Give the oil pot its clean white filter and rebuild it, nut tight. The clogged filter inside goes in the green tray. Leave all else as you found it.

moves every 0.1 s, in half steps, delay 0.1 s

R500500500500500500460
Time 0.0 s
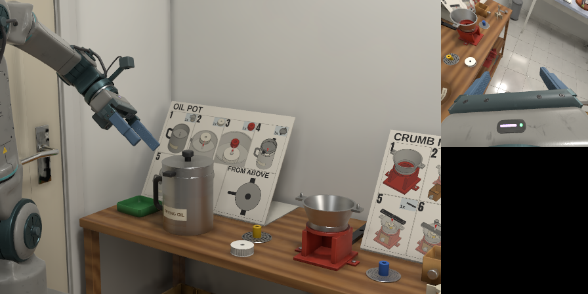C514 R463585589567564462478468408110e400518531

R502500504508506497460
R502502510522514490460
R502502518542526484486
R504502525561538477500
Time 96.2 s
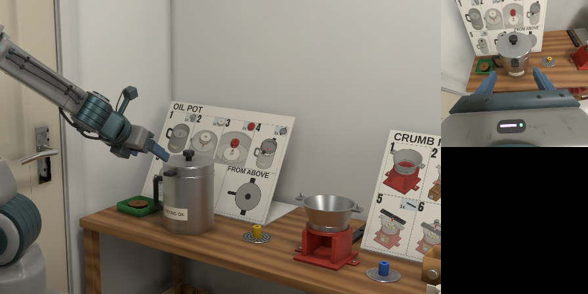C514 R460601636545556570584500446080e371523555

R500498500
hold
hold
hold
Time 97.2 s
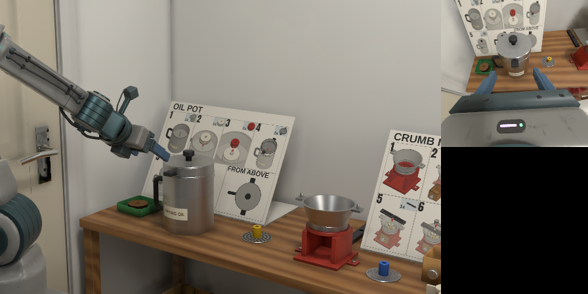C514 R460601636545556570584500446080e371523555

done
